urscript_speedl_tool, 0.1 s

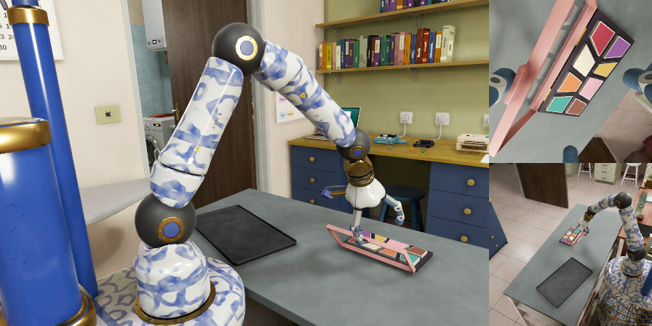R 308 385 798, 31 90 30, 67 -43 61, 113, tips 0 -65 146, 56 32 147, -56 32 147. Base. Camera 506, -1 25 97, 100 6 0

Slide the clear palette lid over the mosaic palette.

speedl(in_tool([-0.002, 0.157, 0.041, 0.65, 0.01, 0.00]), a=5)
rq_move(52)
set_thumb([0.000, 0.000, 0.000])
set_index([0.000, 0.000, 0.000])
set_middle([0.000, 0.000, 0.000])
set_base([0.000, 0.000, 0.00])
